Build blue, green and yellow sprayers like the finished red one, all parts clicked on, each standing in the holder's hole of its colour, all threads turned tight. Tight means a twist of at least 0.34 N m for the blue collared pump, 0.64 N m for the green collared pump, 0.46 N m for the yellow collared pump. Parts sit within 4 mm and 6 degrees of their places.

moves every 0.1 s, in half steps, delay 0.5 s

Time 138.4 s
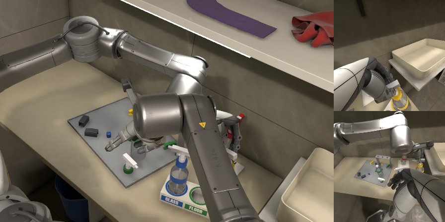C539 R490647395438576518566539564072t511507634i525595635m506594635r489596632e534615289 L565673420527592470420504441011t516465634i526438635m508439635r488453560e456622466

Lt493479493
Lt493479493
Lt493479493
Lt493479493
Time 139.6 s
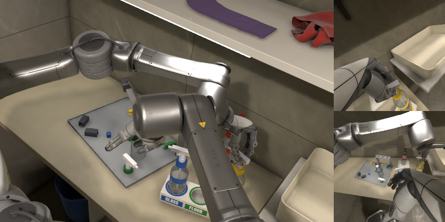C539 R490647395438576518566539564072t511507634i525595635m506594635r489596632e534615289 L572676420517597484419505441011t516465634i527438635m508438636r488453560e463623452

Lt493480493
L496502499503500503500t493480493m500510496
L499508498505500505500t493480493
L499508496t493480493
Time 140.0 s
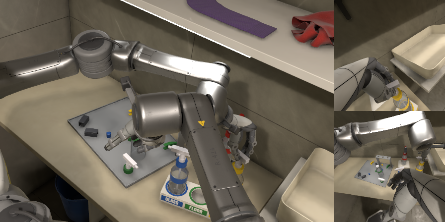C539 R490647396438576518566539564072t511507634i525595635m506594635r489596632e534615290 L572676421517597484419505441011t516465634i527438636m508438636r488453560e463623452

L497502497502500500500t493480493m499509496
Lt493480493
Lt493480493
L496498501t493480493
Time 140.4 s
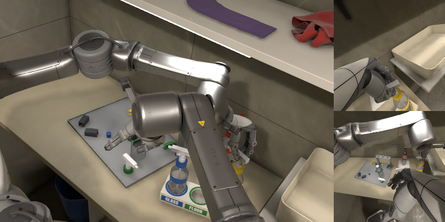C539 R490647396438576518566539564072t511507634i525595635m506594635r489596632e534615290 L572676421517597484419504441011t516465634i527438636m507438636r488453560e463623452

Lt493480493
Lt493480493
Lt493480493
Lt493480493
